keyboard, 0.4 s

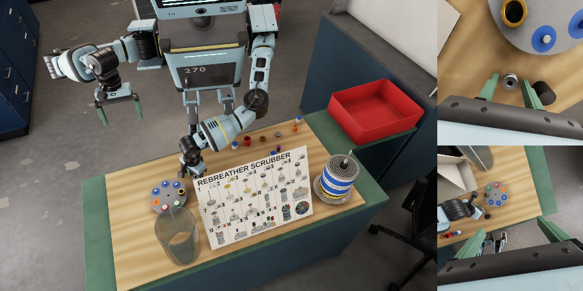R -370 709 701, 5 97 -25, -97 0 -23, 110. L -151 1055 674, 0 100 0, -75 0 66, 49. Base. Camera 1084, -4 78 62, 100 5 0

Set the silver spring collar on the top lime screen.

L> x27
